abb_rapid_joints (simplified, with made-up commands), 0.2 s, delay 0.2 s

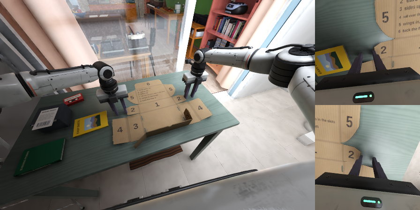R joints 94 35 -114 58 106 -73 14, 590 -320 821, 0 2 -100, 10 -99 -2, 38. L joints 90 20 -105 71 96 -75 57, 547 109 820, 0 -2 -100, 11 -99 2, 38. Torso joints 329. Base. Head -12 49. Camera 147 -16 1296, 65 -14 -75, -21 -98 0
T_ROB_R: MoveAbsJ [93.5,35.5,-113.9,58.4,105.5,-72.8,14.0], v10, fine, tool0;
T_ROB_R: g_MoveTo 38.3;
T_ROB_L: MoveAbsJ [90.5,19.7,-105.3,71.5,95.9,-75.0,57.1], v10, fine, tool0;
T_ROB_L: g_MoveTo 38.3;
Set_torso [329.2];
Set_base [0.0,0.0,0.0];
Set_head [-12.0,48.6];

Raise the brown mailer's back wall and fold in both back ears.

T_ROB_R: MoveAbsJ [99.2,32.9,-115.6,63.8,102.7,-76.6,21.9], v200, fine, tool0;
T_ROB_R: g_MoveTo 40.0;
T_ROB_L: MoveAbsJ [94.9,12.4,-105.8,66.6,98.4,-81.8,58.5], v200, fine, tool0;
T_ROB_L: g_MoveTo 40.0;
Set_torso [330.5];
Set_base [0.0,-0.1,0.0];
Set_head [-12.1,48.6];
